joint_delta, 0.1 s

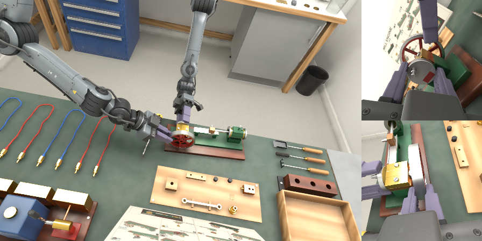R joints 22 23 -74 84 -22 -6 23, 338 101 79, 13 81 -58, 99 -16 -1, 16. L joints -37 2 -10 78 -1 49 -77, 270 164 72, 99 -16 0, -5 -29 -95, 47. Torso joints 752. Base. Camera 777 13 768, -59 16 -79, 10 99 13

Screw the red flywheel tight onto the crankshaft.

R489496499469519547475494 L500501499500499499500490
